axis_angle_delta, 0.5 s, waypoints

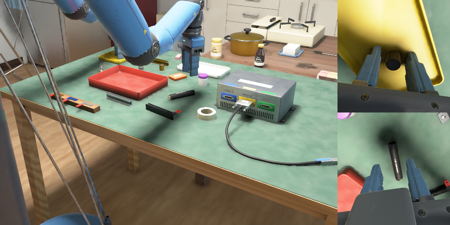R 550 43 97, 0 0 -100, -11 -99 0, 40. L 534 564 17, 0 1 -100, -22 -98 -1, 40. Base. Camera -174 -927 541, 49 75 -45, 84 -55 0

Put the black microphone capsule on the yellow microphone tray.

right position: 0.0 0.0 1.6; rotation: -0.39 0.92 0.03 0.2
left position: 0.0 0.0 0.1
base: 0.0 0.1 0.0
